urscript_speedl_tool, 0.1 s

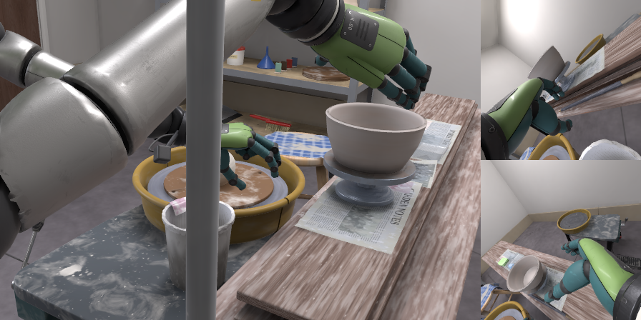R 165 119 623, 19 56 80, 95 10 -30, 96, tips 15 -12 123, 21 106 124, 4 106 125, -13 107 122, -28 104 102. L 46 375 854, 53 83 18, -85 52 9, 54, tips 15 -13 124, 24 -81 125, 6 -82 125, -10 -40 66, -22 -39 60. Camera 1065, 2 37 93, 100 -4 0

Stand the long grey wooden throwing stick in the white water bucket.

speedl(in_tool([0.000, 0.000, 0.000, 0.00, 0.00, 0.00]), a=5) # right
rq_move(0) # right
set_thumb([0.000, 0.000, 0.000]) # right
set_index([0.000, 0.000, 0.000]) # right
set_middle([0.000, 0.000, 0.000]) # right
set_ring([0.000, 0.000, 0.000]) # right
set_little([0.000, 0.000, 0.000]) # right
speedl(in_tool([0.097, -0.070, 0.011, 0.17, -0.05, 0.61]), a=5) # left
rq_move(117) # left
set_thumb([0.000, 0.000, 0.000]) # left
set_index([0.000, 0.000, 0.000]) # left
set_middle([0.000, 0.000, 0.000]) # left
set_ring([0.000, 0.000, 0.000]) # left
set_little([0.000, 0.000, 0.000]) # left
